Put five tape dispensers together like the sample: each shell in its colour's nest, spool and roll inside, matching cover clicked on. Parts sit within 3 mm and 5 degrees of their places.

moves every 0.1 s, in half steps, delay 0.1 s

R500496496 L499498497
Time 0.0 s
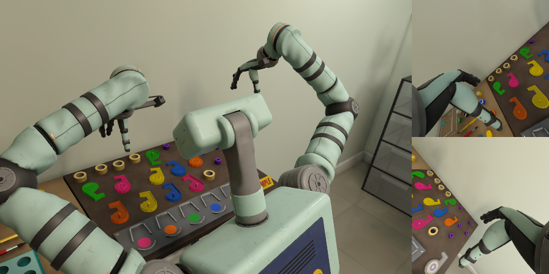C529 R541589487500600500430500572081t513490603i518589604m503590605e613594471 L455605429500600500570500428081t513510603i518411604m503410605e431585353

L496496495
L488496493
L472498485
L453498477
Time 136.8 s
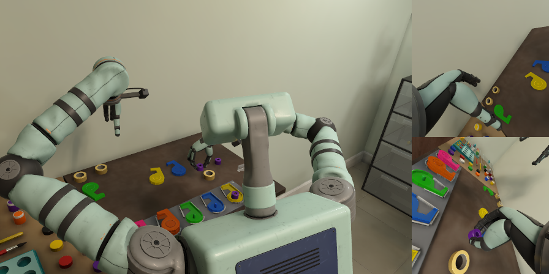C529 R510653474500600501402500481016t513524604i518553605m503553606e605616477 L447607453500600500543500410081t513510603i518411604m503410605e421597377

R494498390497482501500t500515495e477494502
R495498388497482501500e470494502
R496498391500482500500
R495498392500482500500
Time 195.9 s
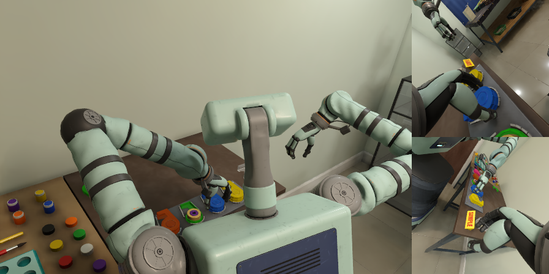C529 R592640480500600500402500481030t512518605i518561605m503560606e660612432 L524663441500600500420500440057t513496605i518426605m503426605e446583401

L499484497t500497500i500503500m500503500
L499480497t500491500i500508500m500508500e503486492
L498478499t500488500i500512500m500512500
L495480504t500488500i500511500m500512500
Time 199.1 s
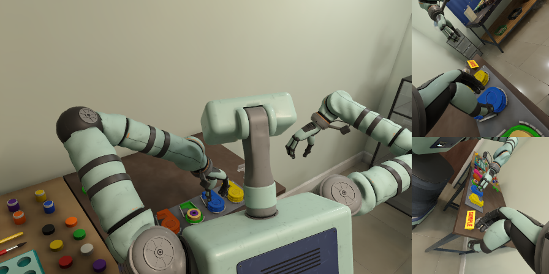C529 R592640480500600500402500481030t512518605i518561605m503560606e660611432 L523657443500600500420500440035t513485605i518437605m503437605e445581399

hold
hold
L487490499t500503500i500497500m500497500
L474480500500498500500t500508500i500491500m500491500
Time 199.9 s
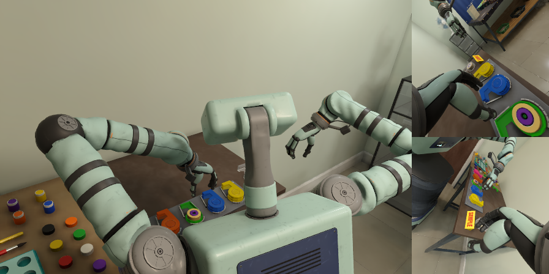C529 R592640480500600500402500481030t512518605i518561605m503560606e660611432 L510654445500600500422500437058t513495605i518425605m503425605e437583392

L398496511499492502500
L398496511499490502500
L400498512502490501500
L399498514502492501500
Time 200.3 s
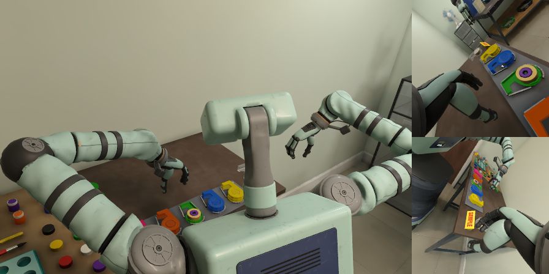C529 R592640480500600500402500481030t512518605i518561605m503560606e660611432 L485653449501600500427501431060t513497605i518424605m503424605e423592377

L397498513499492502500e478524464
L397498513499492502500e483518468
L398498511500492500500
L400498512500490500500
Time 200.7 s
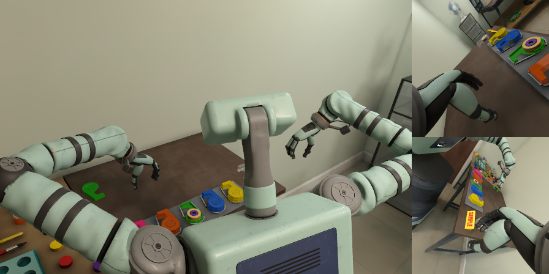C529 R592640480500600500402500481030t512518605i518561605m503560606e660611432 L465653451500600500431500428060t513497605i518424605m503424605e419596371

L399498514501490503500
L398498511501492503500
L398502511500492500500
L403508512500490500500e497512508
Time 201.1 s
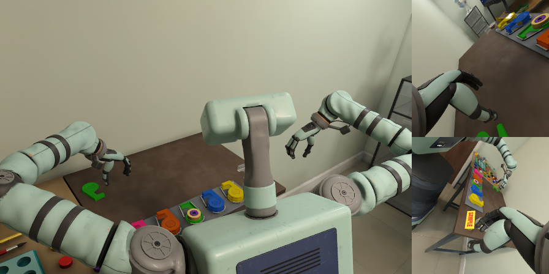C529 R591640480500600500402500481030t512518605i518561605m503560606e660611432 L443654455500600500436500423060t513497605i518424605m503424605e417601366

L415514510501492503500
L431516508501494503500
L454516506
L472514503
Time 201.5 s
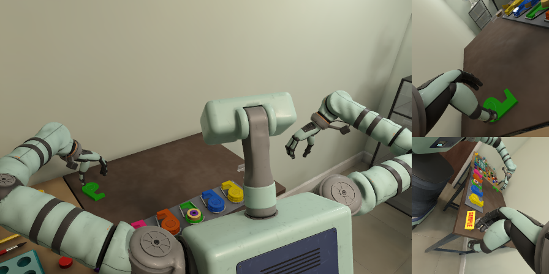C529 R591640480500600500402500481030t512518605i518561605m503560606e660611432 L425657457500600500440500420060t513497605i518424605m503424605e416604367

L488512500502498501500
L498508499
hold
hold
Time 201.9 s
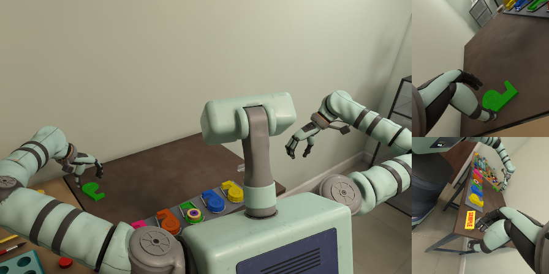C529 R591640480500600500402500481030t512518605i518561605m503560606e660611432 L423660458500600501441501420060t513497605i518424605m503424605e415606368

hold
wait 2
L504496498
hold
hold
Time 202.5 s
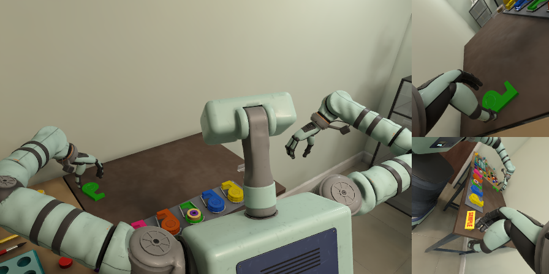C529 R591640480500600500402500481030t512518605i518561605m503560606e660611432 L423660458500600501440500420060t513497605i518424605m503424605e415606368

hold
L500512500
L500526500t500497500i500503500m500503500
L500530500t500492500i500509500m500508500
L501526498t500498500i500502500m500501500
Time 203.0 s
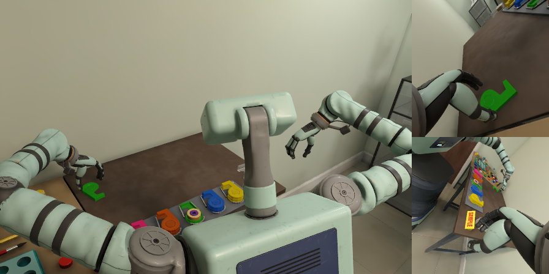C529 R591640480500600500402500481030t512518605i518561605m503560606e660611432 L423664458500600500441500420057t513496605i518426605m503426605e415608369

L501514498t500492500i500504500m500502500
L499506497499500502500t500497500i500504500m500504500
Lt500496500
Lt500502500i500499500m500502500
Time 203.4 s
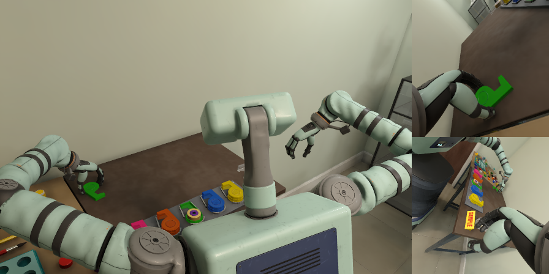C529 R591640480500600500402500481030t512518605i518561605m503560606e660611432 L423667458500600500441500420048t513490605i518430605m503429605e415609369

Lt500493500i500503500
Lt501486498i499507499m500502499
Lt501482497i499511499m500504499
Lm500505499
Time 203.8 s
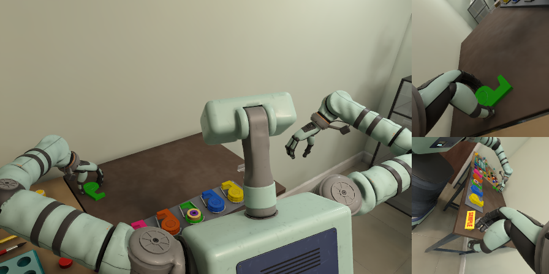C529 R591640480500600500402500481030t512518605i518561605m503560606e660611432 L423667458500600500441500420045t513488604i518432605m503430605e415609369

L502496497t501484497i500512498m500507499
L502488497
L501478498m501507499
L499470497
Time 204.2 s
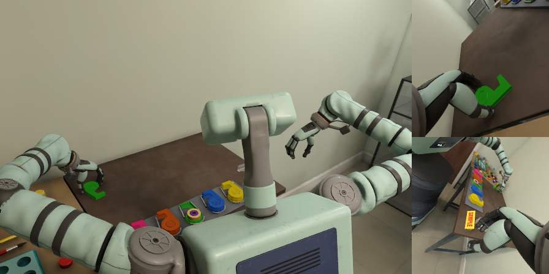C529 R591640480500600500402500481030t512518605i518561605m503560606e660611432 L423665458499600500440500420044t513489604i518433605m503431605e415608369

L501462498500498500500
L507458500500494500500e507482504
L517458503500486500500e507476500
L531460508501472498500e508472498
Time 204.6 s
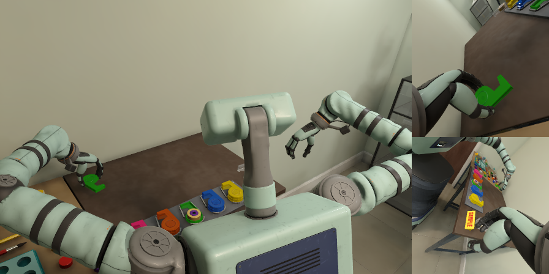C529 R591640480500600500402500481030t512518605i518561605m503560606e660611432 L424658458500600500443500417044t513489604i518433605m504431605e416605368

L543464511500460500500
L554474513500450500500
L561480515500444500500
L565488517501442498500
